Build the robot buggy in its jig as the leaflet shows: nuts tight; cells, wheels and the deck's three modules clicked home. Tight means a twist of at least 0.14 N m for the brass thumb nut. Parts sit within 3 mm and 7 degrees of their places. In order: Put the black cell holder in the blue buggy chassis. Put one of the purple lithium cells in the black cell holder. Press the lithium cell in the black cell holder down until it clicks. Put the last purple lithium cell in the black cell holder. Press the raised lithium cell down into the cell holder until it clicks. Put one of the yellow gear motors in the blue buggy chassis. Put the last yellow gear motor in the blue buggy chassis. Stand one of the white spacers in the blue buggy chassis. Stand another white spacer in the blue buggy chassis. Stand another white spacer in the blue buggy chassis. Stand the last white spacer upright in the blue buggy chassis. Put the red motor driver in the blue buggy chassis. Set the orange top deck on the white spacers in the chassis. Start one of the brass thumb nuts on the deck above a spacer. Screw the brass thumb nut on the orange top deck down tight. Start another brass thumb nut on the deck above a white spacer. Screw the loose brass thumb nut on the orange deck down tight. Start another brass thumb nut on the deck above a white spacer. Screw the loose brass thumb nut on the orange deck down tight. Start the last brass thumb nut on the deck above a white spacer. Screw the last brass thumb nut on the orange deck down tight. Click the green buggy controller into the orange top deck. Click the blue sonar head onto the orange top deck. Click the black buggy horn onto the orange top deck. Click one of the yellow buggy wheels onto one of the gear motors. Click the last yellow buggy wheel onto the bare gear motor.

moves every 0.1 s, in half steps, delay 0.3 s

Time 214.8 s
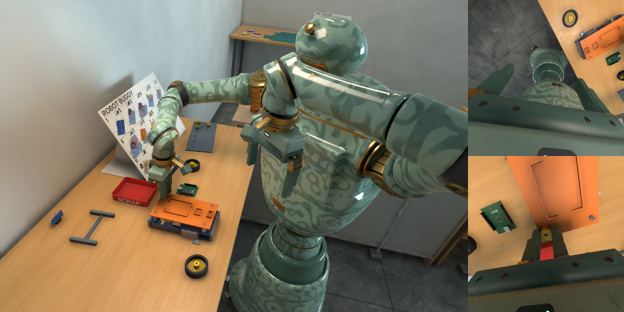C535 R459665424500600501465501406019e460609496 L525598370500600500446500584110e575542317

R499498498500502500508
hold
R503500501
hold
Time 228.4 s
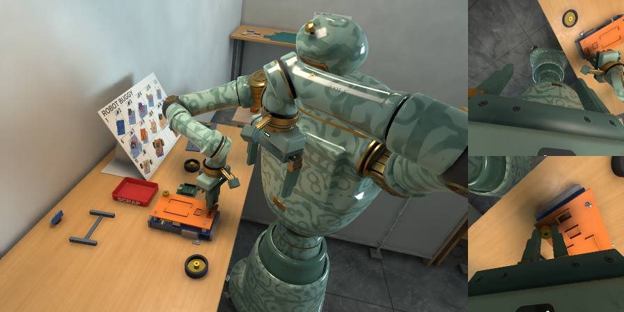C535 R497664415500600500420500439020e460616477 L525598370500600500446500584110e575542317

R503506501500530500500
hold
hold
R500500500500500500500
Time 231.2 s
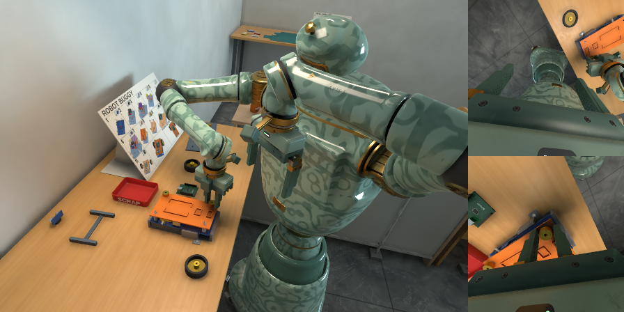C535 R497665416500600500593500463028e455596474 L525598370500600500446500584110e575542317

R500498500500378500500
R500498500500376500500
R500500500500378500500
R500500500500378500500
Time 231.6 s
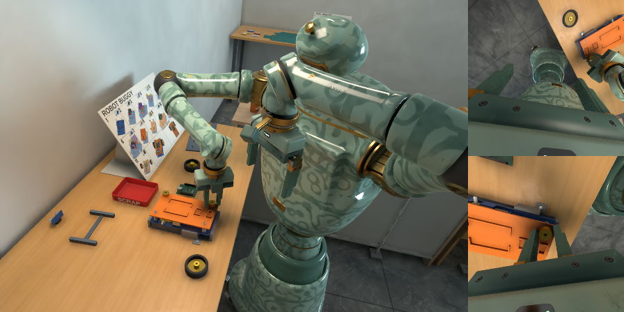C535 R497665416500600500588500548028e455588471 L525598370500600500446500584110e575542317

R502498499500376500500
R502498499500378500500e507458482
R502500499500378500500
R500500500500380500500
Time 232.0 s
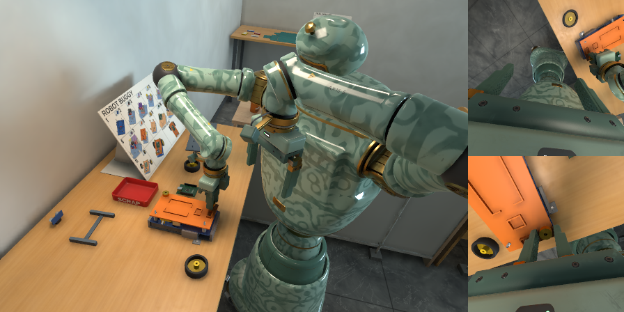C535 R496665416500600500518500598028e456580468 L525598370500600500446500584110e575542317

R501498502500378500500
R501498502500378500500
R503498501500378500500
R502500499501384502500
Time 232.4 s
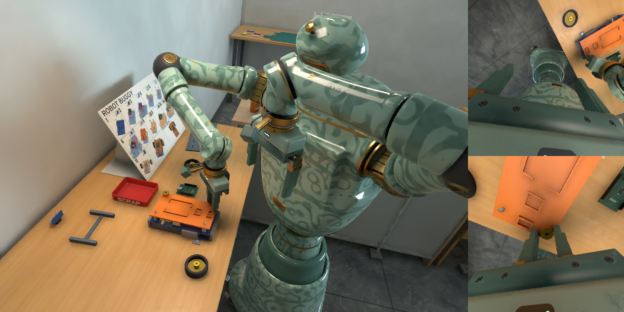C535 R497665415500600500428500569028e458572464 L525598370500600500446500584110e575542317

R502500499501426502500
R500498500500470500500
hold
hold
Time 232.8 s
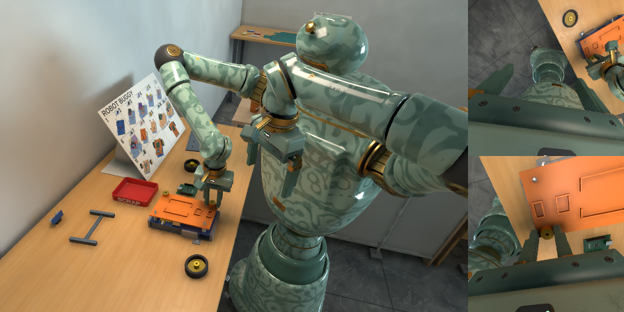C535 R497665415500600500400500501027e460566460 L525598370500600500446500584110e575542317

R500500500500550500486
R500500500500600500500
R504500500500622500500
R505500502500624500500
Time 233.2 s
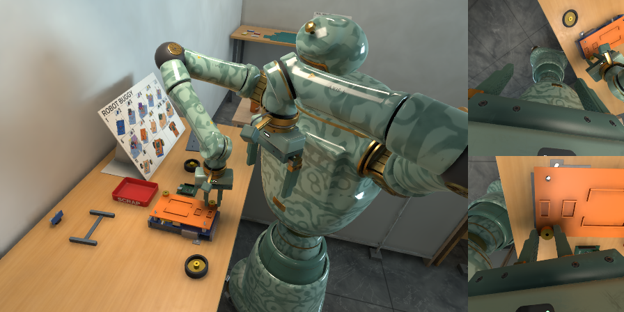C535 R497665415500600500400500501027e460567461 L525598370500600500446500584110e575542317

R505500502499626498500
R504500500499624498490
R506500499499624498500
R506500499499624498500
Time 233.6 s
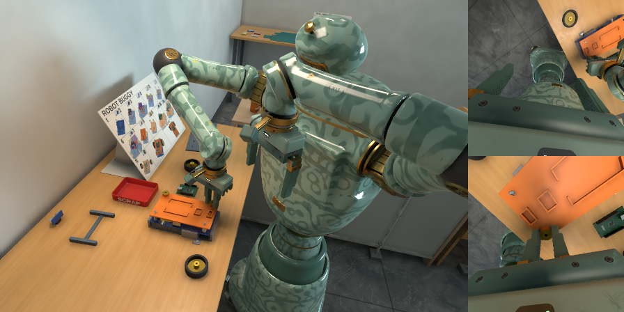C535 R496665416499600500445500583020e457574465 L524598370500600500446500584110e575542317

R506500499499624498500
R506500499499624498500
R506500499499624498500
R506500498499624498500e496536515
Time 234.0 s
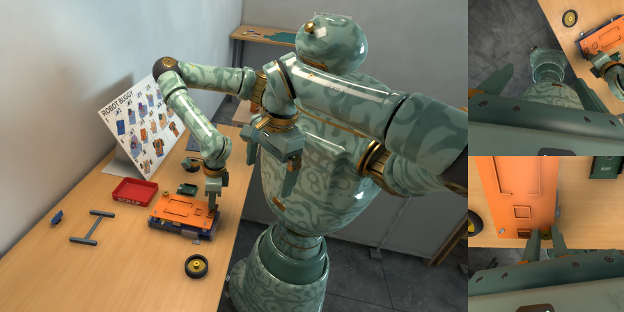C535 R496665416499600500519500598020e456582468 L524598370500600500446500584110e575542317

R506500498497624499500
R506502498497624499500
R506502498497624499500
R503502497497624499500
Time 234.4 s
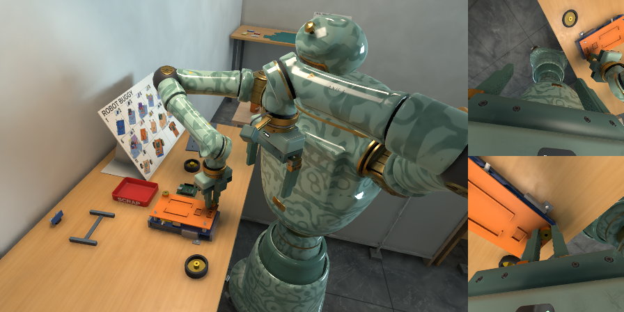C535 R496665416499600501588500547020e455589471 L524598370500600500446500584110e575542317

R503502497497622499500
R503502497497622499500
R503502497499624498500
R501502497499624498500
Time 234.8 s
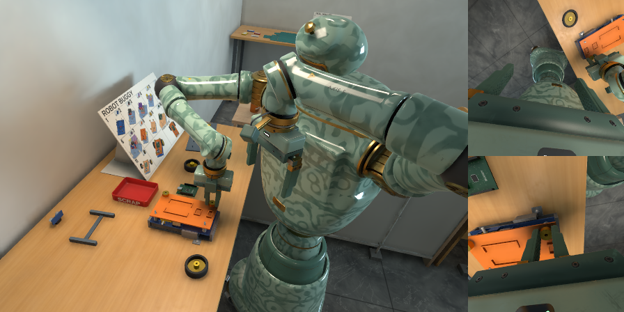C535 R496665416500600500593500462020e455598474 L525598370500600500446500584110e575542317

R501502497498626501500
R501502497498624501500
R500502500498624501500
R500502500497624499500
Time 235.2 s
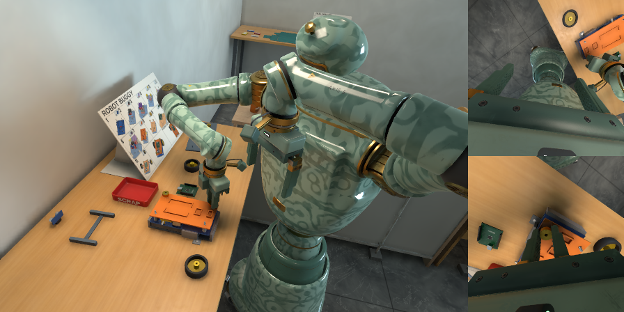C535 R497665416500600501529501404020e457607476 L525598370500600500446500584110e575542317

R500502500497624499500
R500502500500622500500
R500502500500622500500
R501502502500616500500
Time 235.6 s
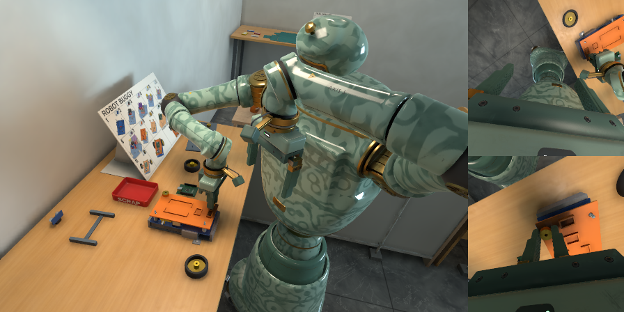C535 R497665415500600500435500424020e459615478 L525598370500600500446500584110e575542317

R503502501500576500500
hold
hold
hold
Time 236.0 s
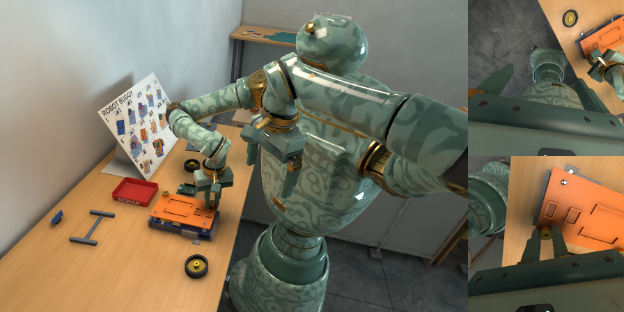C535 R496665415500600500401500485020e462623478 L525598370500600500446500584110e575542317

R500500500500500500500
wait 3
R502500499500450500510
R502502499500400500507
R501500502500378500500
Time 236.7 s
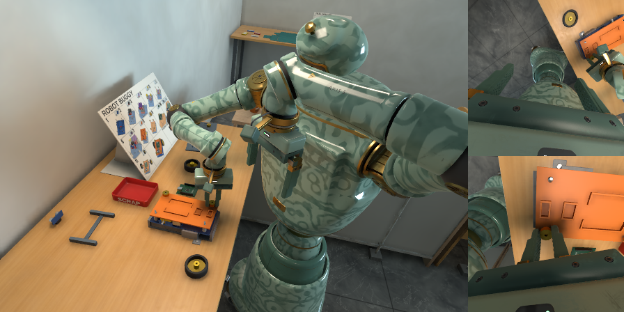C535 R497665415500600500400500491020e462623478 L525598370500600500446500584110e575542317

R501498502500376500500
R503498501500378500500
R502500499500378500500
R500500500500378500500
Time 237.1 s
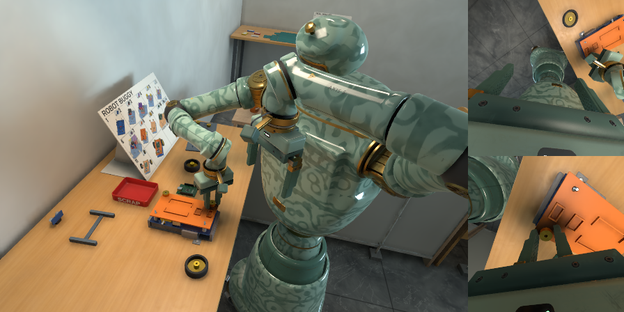C535 R497665415500600500428500431027e459615477 L525598370500600500446500584110e575542317

R500498500500378500500
R500498500500376500500
R502498499500378500500
R502498499500378500500
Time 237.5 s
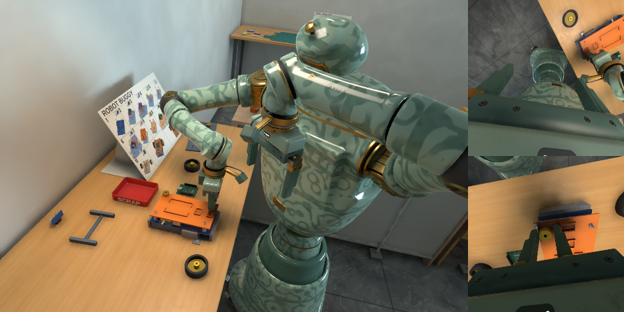C535 R497666415500600500508500400027e457607476 L525598370500600500446500584110e575542317

R503498501500376500500
R501498502500378500500
R500498500500378500500
R500500500500378500500
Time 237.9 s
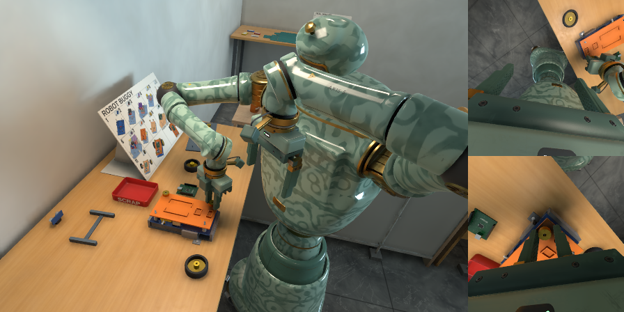C535 R497665415500600500588500453027e455598474 L525598370500600500446500584110e575542317

R502500499500378500500
R502498499500376500500
R500498500500376500500
R501498502500378500500
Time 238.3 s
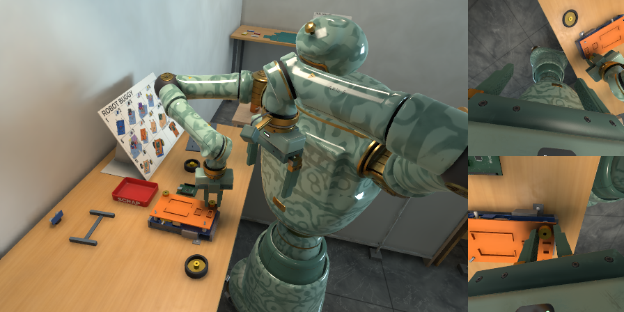C535 R497666416500600500596500527027e455590472 L525598370500600500446500584110e575542317

R501500502500378500500
R502500499500378500500
R500498500500378500500
R500498500501376502500
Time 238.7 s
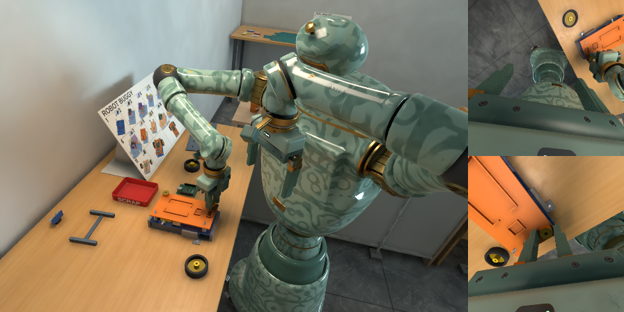C535 R497665416500600500529500596027e455582469 L525598370500600500446500584110e575542317

R500498500501376502500
R502498499500376500500
R502498499500376500500
R502500499500378500500
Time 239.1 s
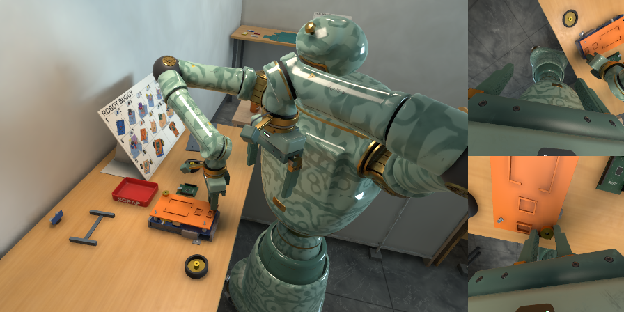C535 R497665415500600500454500589027e457575465 L525598370500600500446500584110e575542317

R501500502500386500500
R501500502500428500500
R501498502500470500500
R500498500
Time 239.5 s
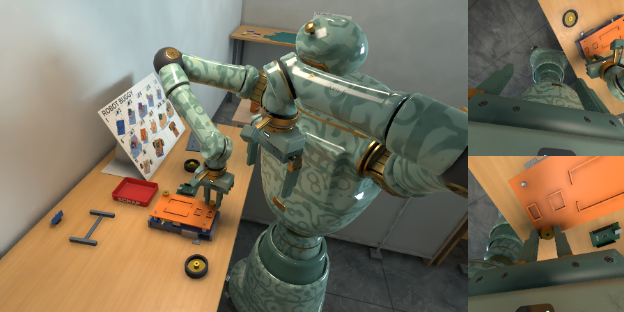C535 R497666415500600500402500521027e459568461 L525598370500600500446500584110e575542317

hold
R500500500500508500486
R500500500500550500500
R500500500500594500500e493520509
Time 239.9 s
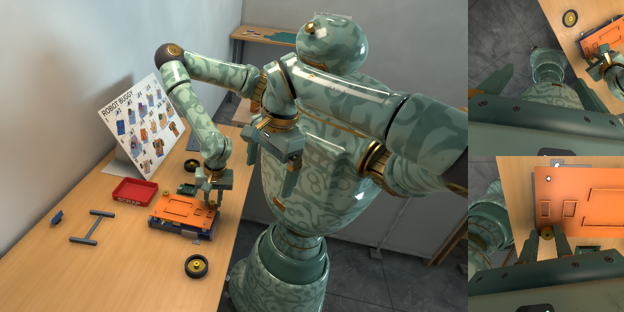C535 R497665415500600500400500499027e460567461 L525598370500600500446500584110e575542317

R504500500500618500500
R504500500500622500500
R506500499499624498500
R506500499499626498490
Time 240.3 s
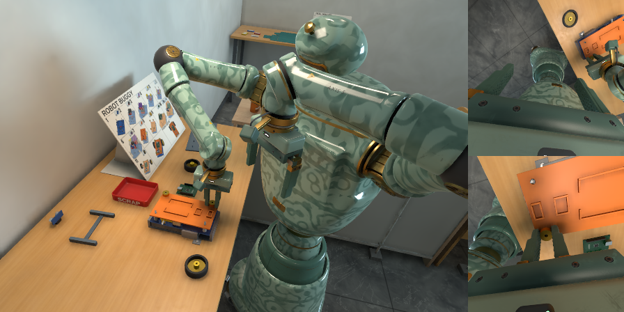C535 R496665415500600500409500542021e458570463 L524598370500600500446500584110e575542317

R506500499499624498500
R508500499498624496500
R508500499498622496500
R507500497498624496500
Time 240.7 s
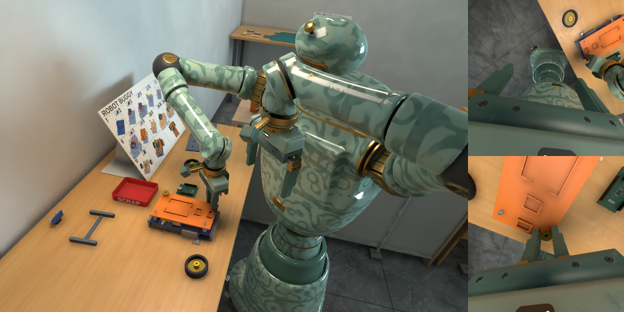C535 R496665416499600500475500597021e456578466 L524598370500600500446500584110e575542317

R507500497499626498500
R507500497499624498500
R507500497498624496500
R505500496497624497500
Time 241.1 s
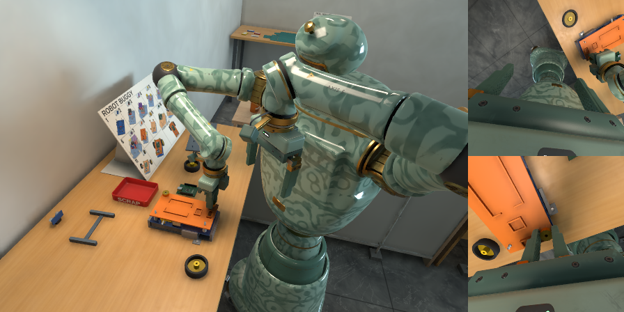C535 R496665416499600500559500581021e455586470 L524598370500600500446500584110e575542317

R505500496497624499500
R505500496497624499500
R504502494497624499500
R502502495497626499500e504538509
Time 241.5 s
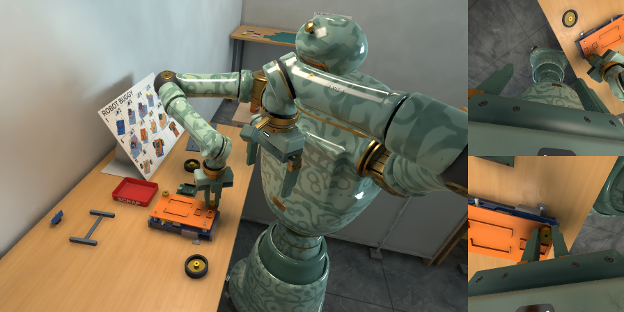C535 R496665416500600500600500506021e455594473 L524598370500600500446500584110e575542317

R502500495497626499500
R500500496499624498500
R500500496497624499500
R499500498498626501500
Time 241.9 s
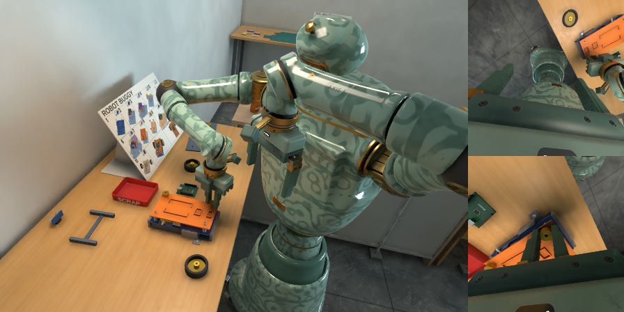C535 R497665416500600500559501419021e456602475 L525598370500600500446500584110e575542317

R499500498498624501500
R499500498498624501500
R500500500500622500500
R500500500498622501500
